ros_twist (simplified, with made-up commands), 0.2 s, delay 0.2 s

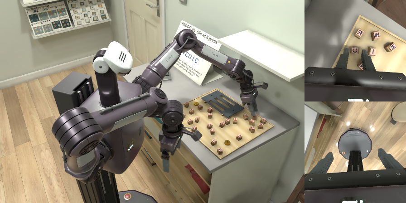R 306 -30 229, 0 0 -100, 0 -100 0, 110. L 551 554 53, 40 -7 -91, -17 -99 0, 30. Base. Camera 531 -653 1004, -34 71 -62, 92 40 -4

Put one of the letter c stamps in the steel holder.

right_twist: {linear: {x: 0.000, y: 0.000, z: 0.000}, angular: {x: 0.00, y: 0.00, z: 0.00}}
right_gripper: {position: 0.110}
left_twist: {linear: {x: -0.002, y: 0.002, z: -0.039}, angular: {x: 0.00, y: 0.00, z: 0.00}}
left_gripper: {position: 0.030}
cmd_vel: {linear: {x: 0.000, y: 0.000}, angular: {z: 0.00}}
